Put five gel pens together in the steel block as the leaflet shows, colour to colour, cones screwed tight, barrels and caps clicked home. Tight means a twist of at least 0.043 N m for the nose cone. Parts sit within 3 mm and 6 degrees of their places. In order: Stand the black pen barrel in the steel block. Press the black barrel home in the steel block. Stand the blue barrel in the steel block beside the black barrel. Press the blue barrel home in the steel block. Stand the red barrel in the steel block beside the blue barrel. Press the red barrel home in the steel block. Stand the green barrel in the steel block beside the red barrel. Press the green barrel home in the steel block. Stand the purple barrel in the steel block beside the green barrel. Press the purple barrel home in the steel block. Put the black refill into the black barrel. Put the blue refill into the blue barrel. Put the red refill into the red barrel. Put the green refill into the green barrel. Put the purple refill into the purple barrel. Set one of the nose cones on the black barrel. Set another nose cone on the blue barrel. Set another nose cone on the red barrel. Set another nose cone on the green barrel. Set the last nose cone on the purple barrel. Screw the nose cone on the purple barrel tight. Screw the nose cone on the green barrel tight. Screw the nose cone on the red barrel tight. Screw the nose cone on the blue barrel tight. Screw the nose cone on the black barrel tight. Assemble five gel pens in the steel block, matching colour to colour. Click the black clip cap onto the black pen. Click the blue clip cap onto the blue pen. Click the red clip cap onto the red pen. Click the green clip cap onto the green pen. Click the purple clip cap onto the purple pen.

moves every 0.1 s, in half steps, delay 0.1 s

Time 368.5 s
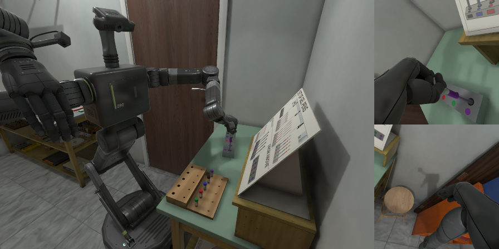C525 R431542335500600500579500439096t515488623i521606624m504606625r487607622l472604602e348539342 L557615460507595531422524442000t535435602i521458564m505460564r490463559l478462555e533546506

L498500495500476500500e497490471
L499498502500496500500
hold
hold
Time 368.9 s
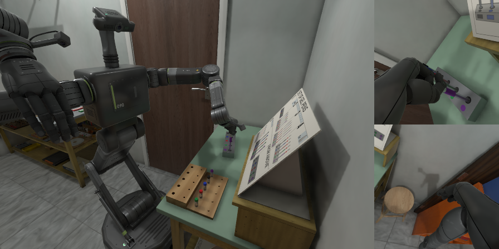C525 R431542335500600500579500439096t515488623i521606624m504606625r487607622l472604602e348539342 L556616458502595532434525429000t535435602i521458564m505460564r490463559l478462555e532544496

L499500502
hold
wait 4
L500498504
hold
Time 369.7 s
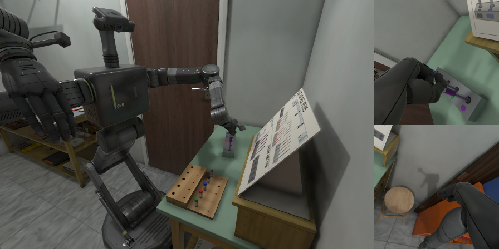C525 R431542335500600500579500439096t515488623i521606624m504606625r487607622l472604602e348539342 L556616458502595532434525430000t535435602i521458564m505460564r490463559l478462555e532544496

L500498504
hold
hold
L499514502e499502491
L501530503e498498484
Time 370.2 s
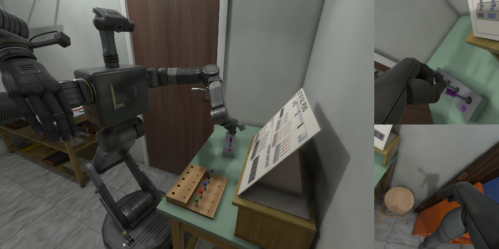C525 R431542335500600500579500439096t515488623i521606624m504606625r487607622l472604602e348539342 L556616459502595532434525430000t535435602i521458564m505460564r490463559l478462555e532544496

L501536503e498504484
L501530503500502500500
L499528502500510500500
L497528503498522499500
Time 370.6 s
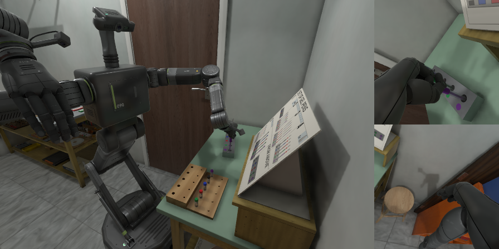C525 R431542335500600500579500439096t515488623i521606624m504606625r487607622l472604602e348539342 L556622459502595532433525430000t535435602i521458564m505460564r490463559l478462555e532545494

L495532507499534502500
L494534509499542502500
L495536511501554503500
L495538513500566504500
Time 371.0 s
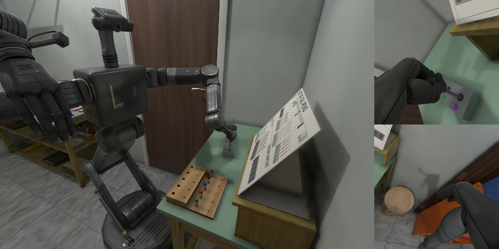C525 R430542335500600500579500439096t515488623i521606624m504606625r487607622l472604602e348539342 L556624458510595531421526444000t534435602i521457563m505460563r490463559l478462555e532544497

L498538516501572507500e503504572
L500536517503574508500i500502500e499522592
L500536517504574506500m500501502e492540609
L500536517502574505500e482546618
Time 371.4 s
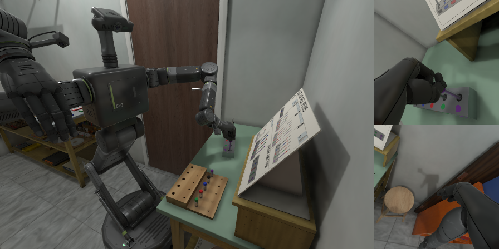C525 R430542335500600500579500439096t515488623i521606624m504606625r487607622l472604602e348539342 L556624459523595523405527485000t534435602i520457563m506460562r490463559l478462555e532543510

L500536517502574505500i501503500e472540621
L501536518505574504500e465528611
L502536516505576504500i501503500m499499503e458520608
L503532514505572504500
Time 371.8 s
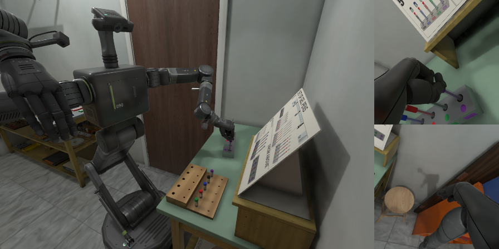C525 R430542335500600500579500439096t515488623i521606624m504606625r487607622l472604602e348539342 L557624460532594510410527533000t534435602i521457564m506461562r490463559l478462555e528549533

L504514510502558505500
L505488504502540505500m498499503
L506452502503522503500m498498503
L504416500i500503497m499498503
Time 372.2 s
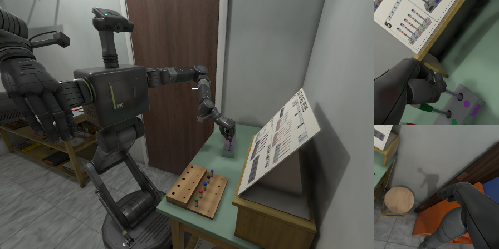C525 R430542335500600500579500439096t515488623i521606624m504606625r487607622l472604602e348539342 L558624460532595498429525565000t534435602i521458566m506461564r490463559l478462555e520548548

L500398500i500501498m500499500
L497406501i499499499m501500498
L498442499m501501498
L500478500
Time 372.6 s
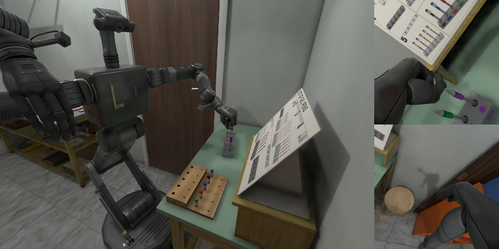C525 R430542335500600500579500439096t515488623i521606624m504606625r487607622l472604602e348539342 L558607460532595497431525568000t535436602i521459564m505459565r490463559l478462555e516545554

L503498499500500500500
hold
L500500500
Lt500501501i500502503
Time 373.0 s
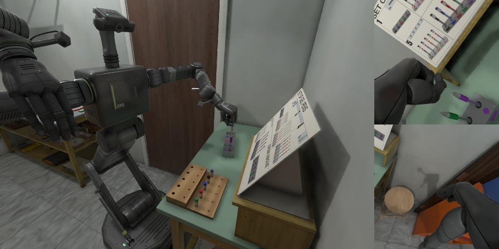C525 R431542335500600500579500439096t515488623i521606624m504606625r487607622l472604602e348539342 L558604460532595497431525568000t535435602i520458564m506460564r490463559l478462555e516544555

Lt498512510i500505525m500500501
Lt494536522i500487552m500499505r500499501l500500501
Lt490556522i498450557m501499506r500499503l500499502
Lt484557510i496432535m501498508r500498506l501499503
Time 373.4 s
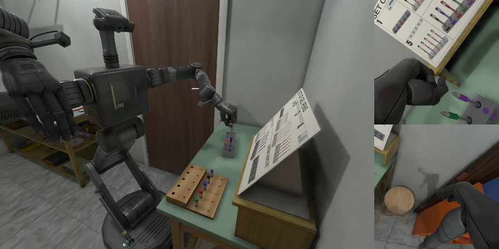C525 R430542335500600500579500439096t515488623i521606624m504606625r487607622l472604602e348539342 L558604460532595497432525568000t534450614i520464590m506460566r490462559l478462555e516544555

Lt486543499i495449507m500497506l501500502
Lt490523496i497478496l501500502
hold
Lr500499501
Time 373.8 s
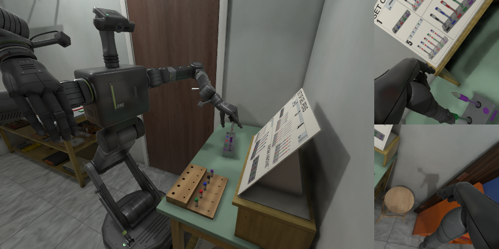C525 R431542335500600500579500439096t515488623i521606624m504606625r487607622l472604602e348539342 L558604460532595497431525568067t517509624i516397625m506457574r490461565l479462558e516544555

Ll500499501
hold
hold
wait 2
L485496472498490504500t500493502i500503501e524486467
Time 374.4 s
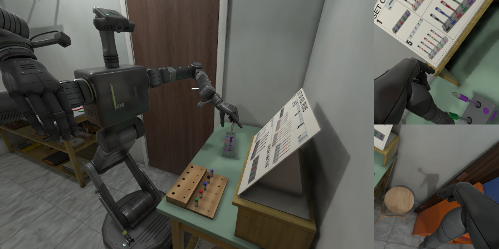C525 R431542335500600500579500439096t515488623i521606624m504606625r487607622l472604602e348539342 L558604460532595497431525568070t515512623i516397625m506456574r490460566l479461559e516544555

L466498445497480507500t500487502i500508501e544478434
L452506418496472509500t500485501i500512501e562480391
L446518409496468509500t500489500i500510500e563490368
L440526404495466511500t500492499i500509499e556500352
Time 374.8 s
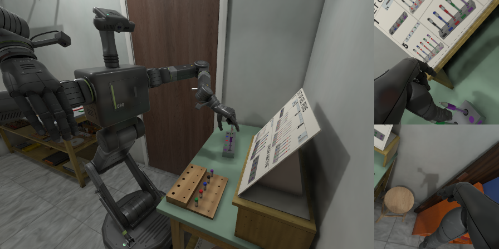C525 R431542335500600500579500439096t515488623i521606624m504606625r487607622l472604602e348539342 L551605449527596499421523557051t515498625i516408626m506456574r490460566l479461559e523541543

L441530407494466510500t500490499i500509499e543508353
L443532407494466510500t500488500i500511500e528514347
L442536409495466511500t500488500i500513500
L444534410495466511500t500490500i500512500
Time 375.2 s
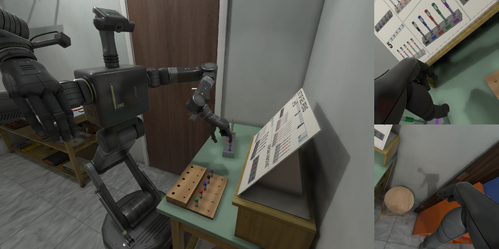C525 R431542335500600500579500439096t515488623i521606624m504606625r487607622l472604602e348539342 L540611430520598501409519536032t515486624i516420625m506456574r490460566l479461559e532542514

L443538412494466510500t500491500i500511500
L444540415494468510500t500492500i500505500e478540374
L443544416493468512500t500498500i499504500e469542381
L452546426495470511500t500497500
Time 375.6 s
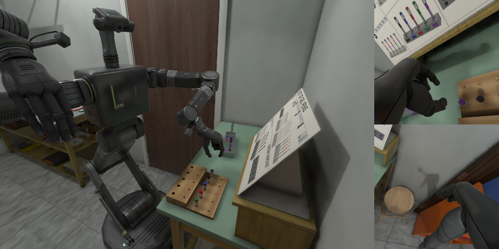C525 R431542335500600500579500439096t515488623i521606624m504606625r487607622l472604602e348539342 L528619412512599501402512514016t515475624i516432626m506456574r490460566l479461559e531550487

L463548442496474509500t500495499i500508499m500500499
L481544468496484505500t500499500i500501500m501500500
L493536491497494501500t500499500
L499522502t500501500m500500501
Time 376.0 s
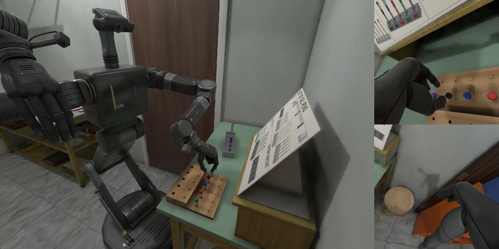C525 R431542335500600501579500439096t515488623i521606624m504606625r487607622l472604602e348539342 L522629402507600500400507498011t515472624i515436625m507456574r490460566l479461559e524559471

hold
hold
hold
hold
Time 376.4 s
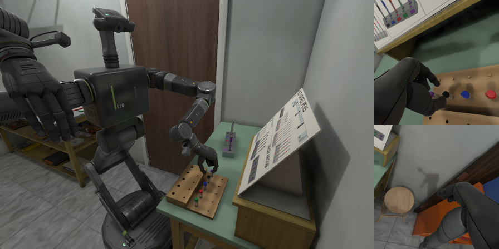C525 R431542335500600500579500439096t515488623i521606624m504606625r487607622l472604602e348539342 L521631402507600500400507498012t515472624i515434626m506456575r490460566l479461559e524561470

hold
hold
L501522503
L501544503
L499552502e490524494
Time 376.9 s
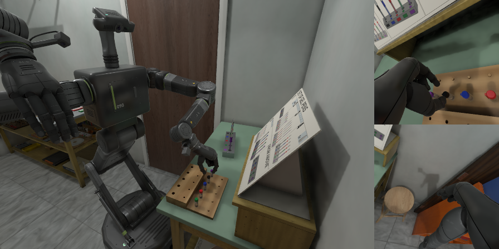C525 R431542335500600500579500439096t515488623i521606624m504606625r487607622l472604602e348539342 L522634402507600500400507498012t515473624i515434626m506456575r490460566l479461559e523564470

L499540502e491516494
L499520502
L498508504
hold
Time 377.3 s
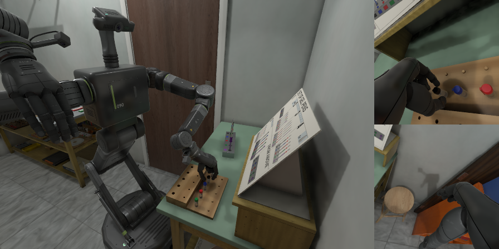C525 R431542335500600500579500439096t515488623i521606624m504606625r487607622l472604602e348539342 L521641402507600500400507498012t515473624i515434626m506456575r490460566l479461559e522566469

hold
Lt500496500i500505500
hold
Li501506500
Lt500497500i501506500
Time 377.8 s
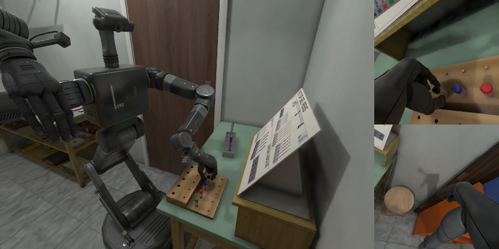C525 R431542335500600500579500439096t515488623i521606624m504606625r487607622l472604602e348539342 L521641402507600500400507498006t515469624i516439626m506456575r490460566l479461559e522566469

Lt500497500i501506500
Li500506500
Li500504498m500500499
Lt500494498i501508497m500500497r500500497l500500498
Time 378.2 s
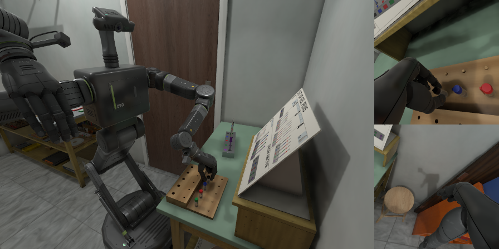C525 R431542335500600500579500439096t515488623i521606624m504606625r487607622l472604602e348539342 L522641402507600500400507498004t515468624i516442626m506456575r490460566l479461559e522566469

L499492502i501507497
L499478502t501491498i501507498m500500497r500500497l501500497
L504458510500502500500m500500497r500500497
L512442524500504500500m500500497l501499498
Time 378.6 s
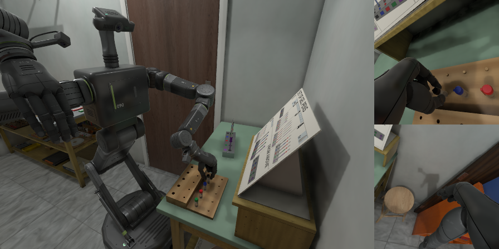C525 R431542335500600500579500439096t515488623i521606624m504606625r487607622l472604602e348539342 L522638402507600500400507498003t515468624i516443626m506456571r490460563l479461557e522565469

L522434546500506500500i501508498m500500497r500500497l500500498e532452550
L533434567500506500500
L541442586500506500500t501493498m500500497r500499498l500500498
L543448591500508500500
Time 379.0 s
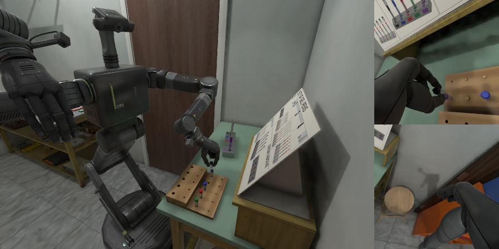C525 R431542335500600501579500439096t515488623i521606624m504606625r487607622l472604602e348539342 L526626412507600500400507502003t515467624i516443626m506456568r491460560l479461554e528557479

L544454594500508500500e523458609
L546458594500508500500m500500498r499499498l500499499
L547460597502506501500
L547464597502506501500
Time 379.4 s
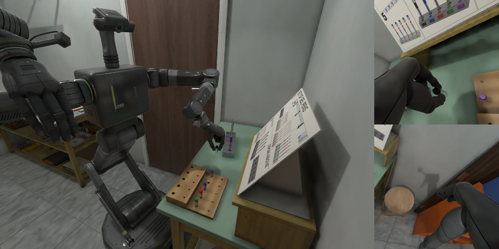C525 R431542335500600501579500439096t515488623i521606624m504606625r487607622l472604602e348539342 L535617430507600499401508508003t515468624i516443626m506456565r490458558l479460553e533549501

L547466597500508500500
L549468598500508500500e475478626
L548470600500508500500e464480626
L546472599500506500500
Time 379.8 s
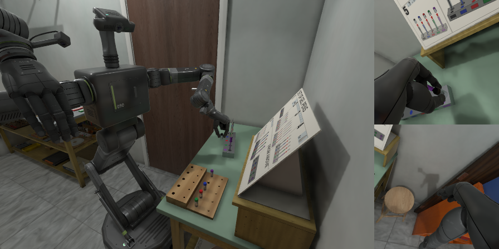C525 R431542335500600500579500439096t515488623i521606624m504606625r487607622l472604602e348539342 L545610450507600499401507513003t515468624i516443626m506456565r490458557l478459552e530545526

L546474599500506500500
L549472598500506500500
L549474598500508500500
L549476598500508500500
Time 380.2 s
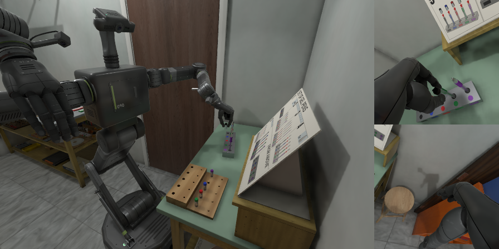C525 R431542335500600500579500439096t515488623i521606624m504606625r487607622l472604602e348539342 L554605469507600499402507517003t515468624i516443626m506456565r490458557l478459552e519544550

L550478600500508500500
L550480600500506500500
L551482598500506500500
L549484598500508500500
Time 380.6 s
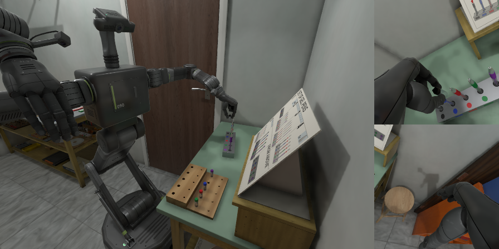C525 R430542336500600500579500439096t515488623i521606624m504606625r487607622l472604602e348539342 L564601492507600498403507523003t515468624i516443626m506456565r490458557l478459552e502548569

L546490592500508500500
L541500584500506500500
L530512560501504498500
L515526528
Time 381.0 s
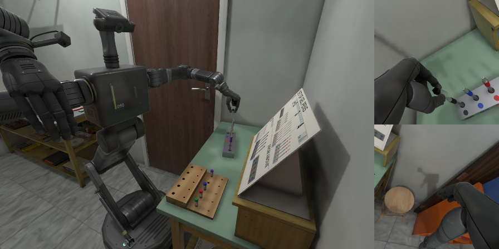C525 R430542336500600500579500439096t515488623i521606624m504606625r487607622l472604602e348539342 L572600507507600497404507527003t515468624i516443626m506456565r490458557l478459552e494549574

L504526506
Le503506497
hold
hold
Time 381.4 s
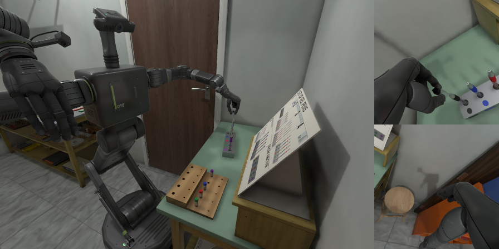C525 R431542336500600500579500439096t515488623i521606624m504606625r487607622l472604602e348539342 L573604509507600498404508528003t515468624i516443626m506456565r490458557l478459552e493549575

hold
L501500498
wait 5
L500498496
L500498494
hold
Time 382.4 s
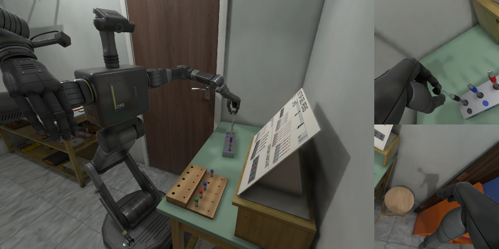C525 R431542336500600500579500439096t515488623i521606624m504606625r487607622l472604602e348539342 L573604509507600498404508527003t515468624i516443626m506456565r490458557l478459552e493549575

hold
hold
L503508499
L504516500
L504526500
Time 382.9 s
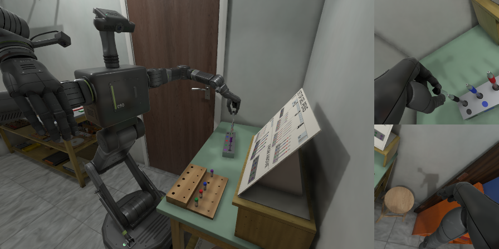C525 R430542336500600500579500439096t515488623i521606624m504606625r487607622l472604602e348539342 L573604509507600498404508527003t515468624i516443626m506456565r490458557l478459552e493549574

L503528499
L501530498
L499526497
L499518497
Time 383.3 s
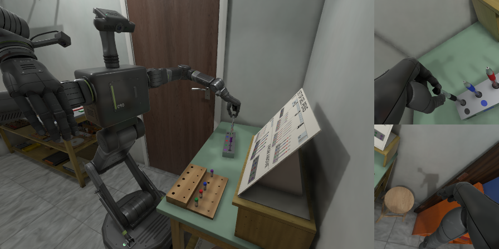C525 R431542336500600500579500439096t515488623i521606624m504606625r487607622l472604602e348539342 L573610509507600498404508528003t515468624i516443626m506456565r490458557l478459552e494549574

hold
Lt502492498r500499500l500499500
L500498500
hold
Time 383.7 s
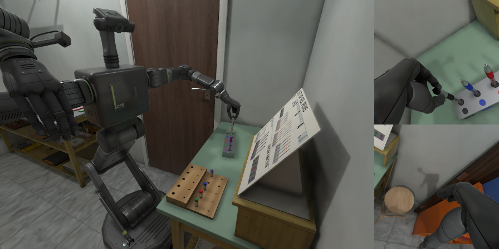C525 R431542336500600500579500439096t515488623i521606624m504606625r487607622l472604602e348539342 L573612508507600498404508528003t515468624i516443626m506456565r490458557l478459552e495549574

hold
Lt502488496i502510496
L499500497t503477492i504521491m500500501r500501501l501501501
L498506499t504466485i506532483l501501500
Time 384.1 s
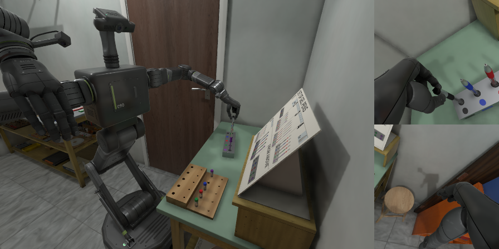C525 R431542336500600500579500439096t515488623i521606624m504606625r487607622l472604602e348539342 L573612509507600498404508528003t516468624i516443626m506456565r490457557l478458552e495549574

L499512502t504465483i507534481m500500499r500500499l500500499
L499516502t504465483i507535480m500499498r500499498
L498520504501500503500i507535480
L500522504
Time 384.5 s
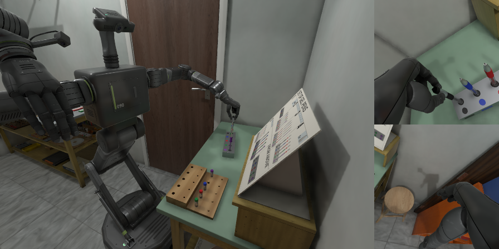C525 R430542335500600500579500439096t515488623i521606624m504606625r487607622l472604602e348539342 L573613508508600497404509528001t515465624i516443626m507455564r490458557l478459552e495549574

L500524504m500500499
hold
L500522504
hold
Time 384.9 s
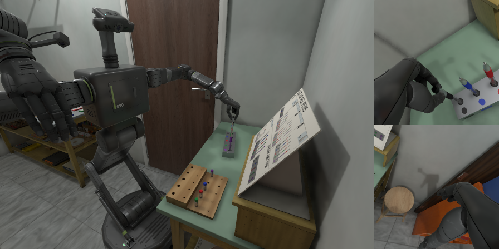C525 R430542335500600500579500439096t515488623i521606624m504606625r487607622l472604602e348539342 L573614508508600497404508528001t515465624i516443626m507455563r490457557l478459552e495549573

hold
L499508502t503473488i506530485r500499499l500499499
L500496500t502479492i504525489
L503492499t502482494i504521492
L503488499t502485495i503518493
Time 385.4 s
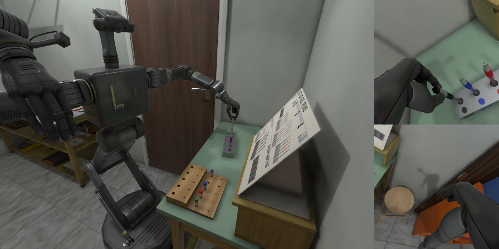C525 R430542335500600500579500439096t515488623i521606624m504606625r487607622l472604602e348539342 L573613508507600498404507528002t515466624i517443626m507455563r490457556l478458551e495549573

Lt501486496i502516494
L499490497t501487496i502514495
Lt501488496i502513495
Li502512496
Lt501489497i502511496
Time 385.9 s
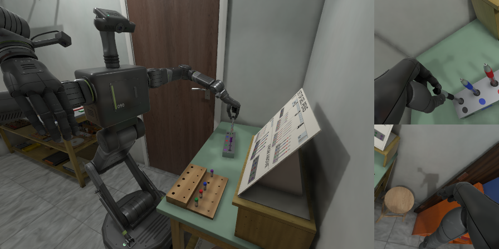C525 R431542336500600500579500439096t515488623i521606624m504606625r487607622l472604602e348539342 L573612509506600498404507528003t515467625i516443626m507455563r490457556l478458551e495549574

Lt501494498i501505498
Lt500499500i499500500
Lt500501500i500499500
Lt500501500i500498500
Lt500502500i500498500
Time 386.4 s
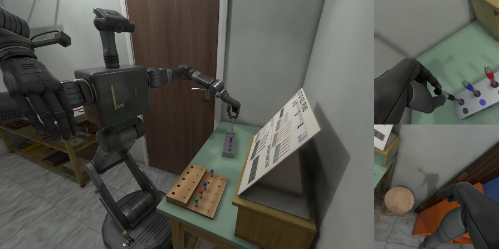C525 R431542336500600500579500439096t515488623i521606624m504606625r487607622l472604602e348539342 L573611508507600498404507528006t515469625i516442626m507455563r490457556l478458551e495549574

Lt500502500i499498500
Lt500506500i499492500m500502503r500502504l501502503
Lt500503499i499493499m500502505r500501503l500501503
L500500500m500501508r500502507l500501503
Lt500499500r500501504l501503504
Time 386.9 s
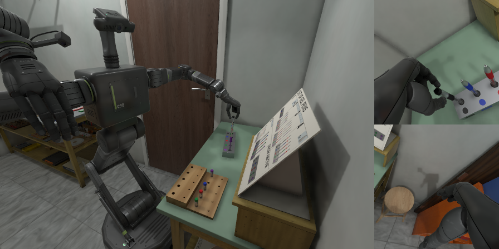C525 R431542336500600500579500439096t515488623i521606624m504606625r487607622l472604602e348539342 L573611508507600498404507528013t515474624i515435626m507457567r490458559l478459553e495549574

L500494500m500500504r500500504l501502504
Re501500498 L501482498m500500502r500500502e495508502
L501468498m500500502r500500502l501500502
L501456498m500500502r500500502
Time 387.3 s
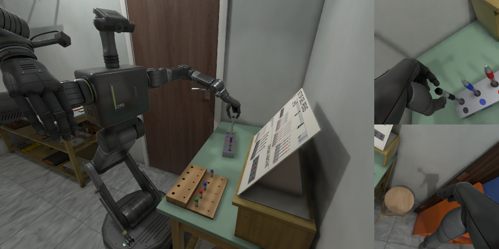C525 R431542336500600500579500439096t515488623i521606624m504606625r487607622l472604602e348539342 L573609508507600498404507528013t515473625i515433625m507457572r490459564l479461557e494550574

L495452487r500500502l500500502
L484448465500498500500m499499501r500501501
L469456438500494500500
L458472412500492500500
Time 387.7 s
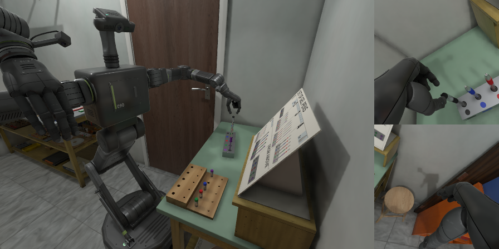C525 R430542336500600500579500439096t515488623i521606624m504606625r487607622l472604602e348539342 L571600505507600498404507527013t515473625i515433625m506457574r490459566l479461559e496549573

L452490396500492500500m500500501
L449504393500494500500
L448510390500494500500i500501500
L447514392500492500500e577480421
